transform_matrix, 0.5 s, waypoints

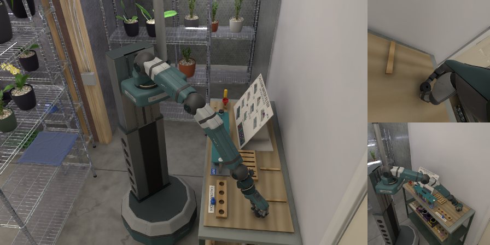R 775 106 29, 2 0 -100, 99 12 2, 13, tips 15 27 124, 16 67 125, 6 44 70. Base. Camera 1232 -623 1236, -63 45 -63, 60 80 -3
matrix: -0.122 0.992 0.021 0.775 0.992 0.122 0.005 0.106 0.002 0.022 -1.000 0.029; gripper: 0.013; thumb: 0.015 0.027 0.124; index: 0.016 0.067 0.125; middle: 0.006 0.044 0.070
base: 0.000 0.000 0.000

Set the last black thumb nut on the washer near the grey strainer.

matrix: -0.121 0.992 0.022 0.773 0.993 0.121 0.003 0.106 0.000 0.022 -1.000 0.050; gripper: 0.000; thumb: 0.015 0.033 0.123; index: 0.016 0.061 0.123; middle: 0.006 0.044 0.065
base: 0.000 0.000 0.001
